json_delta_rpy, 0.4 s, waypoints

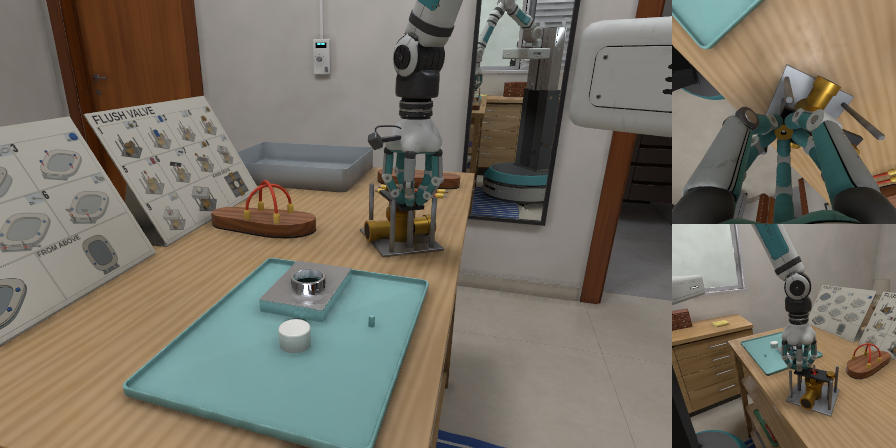R 563 -29 113, 0 0 -100, 60 -80 0, 18, tips 0 -17 146, 15 -5 146, 10 14 146, -10 14 146, -17 -6 146. Base. Camera -31 593 372, 75 -56 -35, -60 -80 -1

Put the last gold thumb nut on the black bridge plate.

{"arm": {"position": {"x": -0.5, "y": -0.1, "z": -2.9}, "rotation": {"roll": -0.1, "pitch": 0.3, "yaw": -50.3}, "grip": 0.02, "thumb": {"thumb_x": 0.0, "thumb_y": 10.2, "thumb_z": -5.4}, "index": {"index_x": -17.9, "index_y": 3.3, "index_z": -10.8}, "middle": {"middle_x": -13.6, "middle_y": -12.0, "middle_z": -9.9}, "ring": {"ring_x": 10.5, "ring_y": -15.5, "ring_z": -10.8}, "little": {"little_x": 16.2, "little_y": 8.4, "little_z": -10.7}}}
